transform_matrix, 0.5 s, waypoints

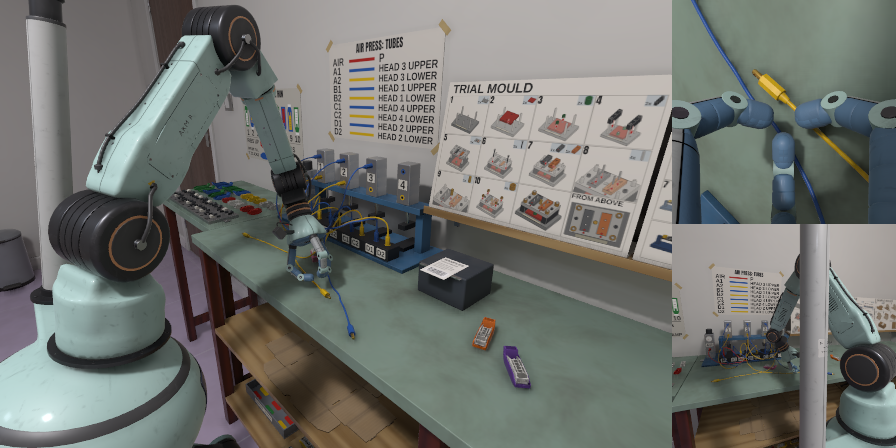R 349 16 29, -10 -56 -82, 15 81 -57, 19, tips 0 -17 133, 15 9 132, -15 8 133. Base. Camera -111 -610 438, 60 73 -34, 77 -64 -2
matrix: -0.983 0.151 -0.101 0.349 0.182 0.809 -0.559 0.016 -0.003 -0.568 -0.823 0.029; gripper: 0.019; thumb: 0.000 -0.017 0.133; index: 0.015 0.009 0.132; middle: -0.015 0.008 0.133
base: 0.000 0.000 0.000

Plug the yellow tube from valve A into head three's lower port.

matrix: -0.985 0.145 -0.096 0.343 0.174 0.803 -0.570 -0.008 -0.006 -0.578 -0.816 0.009; thumb: 0.000 -0.018 0.133; index: 0.015 0.009 0.133; middle: -0.016 0.009 0.133
